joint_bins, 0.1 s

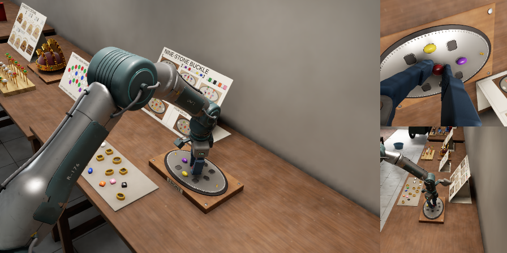R joints 1 45 83 11 44 37, 701 23 50, 14 13 -98, 71 68 19, 24. Torso joints 158. Base. Camera -77 -452 785, 71 46 -54, 58 -81 7

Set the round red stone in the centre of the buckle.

128 128 128 127 128 129 39 128 128 128 128
